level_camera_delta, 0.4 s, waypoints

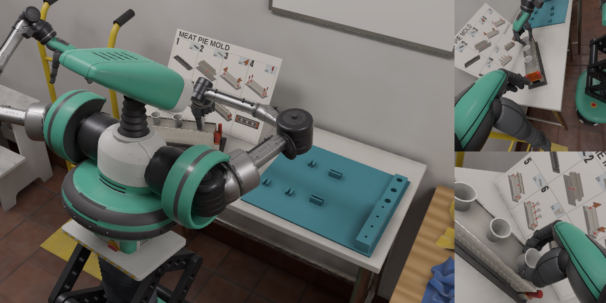R -75 1010 1401, 3 100 3, -2 -3 100, 21, tips 15 27 125, 23 62 125, 6 64 126, -10 42 57, -22 41 52. L -482 876 1435, 1 97 -24, -100 0 -6, 96, tips 15 12 123, 21 -106 124, 4 -106 125, -13 -107 122, -28 -104 102. Base. Camera 1105, 1 63 78, 100 -2 0

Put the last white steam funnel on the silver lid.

R500500500500500500504t500497500i500503500m500503500r500500500l501500500 L500500500 B500500500
